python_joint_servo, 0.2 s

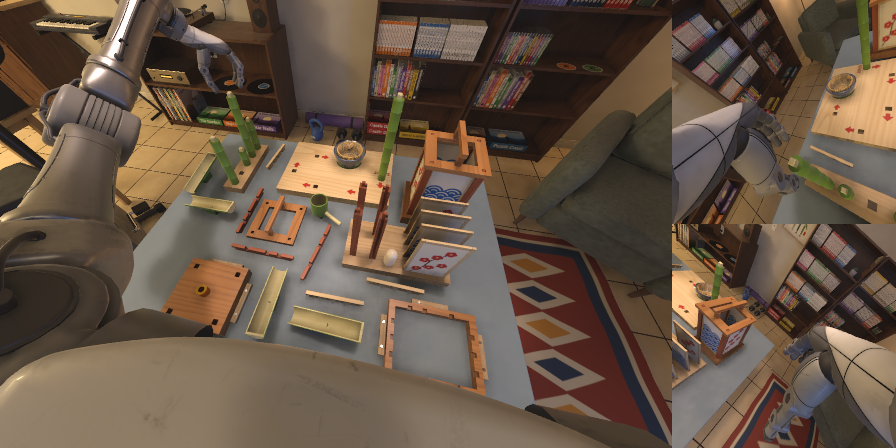R joints 8 92 30 128 96 -86 33, 472 -439 416, 0 0 -100, 99 17 0, 104, tips 9 -10 133, 25 112 135, 6 113 135, -11 113 131. L joints 64 56 -21 56 81 -86 -34, 771 485 283, -1 0 -100, -77 64 0, 54, tips 13 -16 134, 25 -86 135, 7 -86 136, -11 -86 131. Torso joints 694. Base. Head 12 55. Camera 125 15 601, 56 12 -82, 21 -98 0
right.servo_j([0.140, 1.614, 0.522, 2.238, 1.672, -1.503, 0.583])
right.gripper.move(0.104)
right.move_thumb(0.009, -0.010, 0.133)
right.move_index(0.025, 0.112, 0.135)
right.move_middle(0.006, 0.113, 0.135)
right.move_ring(-0.011, 0.113, 0.131)
left.servo_j([1.125, 0.971, -0.365, 0.976, 1.412, -1.509, -0.597])
left.gripper.move(0.054)
left.move_thumb(0.013, -0.016, 0.134)
left.move_index(0.025, -0.086, 0.135)
left.move_middle(0.007, -0.086, 0.136)
left.move_ring(-0.011, -0.086, 0.131)
torso.move(0.694)
base.move(0.000, 0.000, 0.000)
head.move(0.208, 0.960)

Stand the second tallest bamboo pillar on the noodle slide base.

right.servo_j([0.145, 1.621, 0.520, 2.233, 1.678, -1.503, 0.582])
right.move_middle(0.007, 0.113, 0.135)
left.servo_j([1.094, 0.988, -0.411, 0.998, 1.451, -1.451, -0.601])
left.gripper.move(0.044)
left.move_thumb(0.014, -0.022, 0.134)
left.move_index(0.025, -0.081, 0.135)
left.move_middle(0.007, -0.081, 0.136)
left.move_ring(-0.011, -0.081, 0.131)
torso.move(0.691)
head.move(0.210, 0.960)
